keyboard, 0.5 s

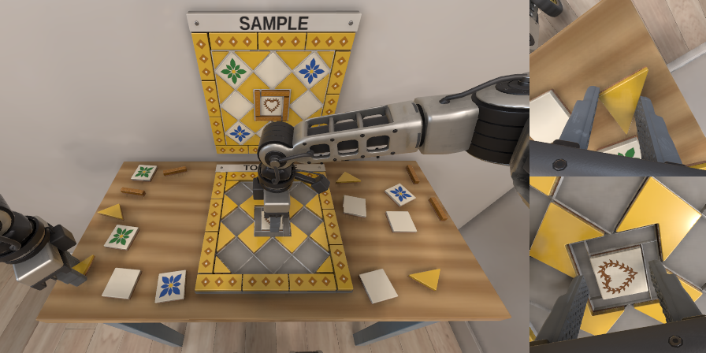R 22 459 285, 0 100 0, 1 0 -100, 59. L -376 466 159, 0 100 0, -70 0 72, 36. Base. Head -1 49. Camera 503, 0 75 66, 100 0 0

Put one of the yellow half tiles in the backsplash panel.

R> d108 r16 w42 e1 L> d94 r22 w61 e12 x9
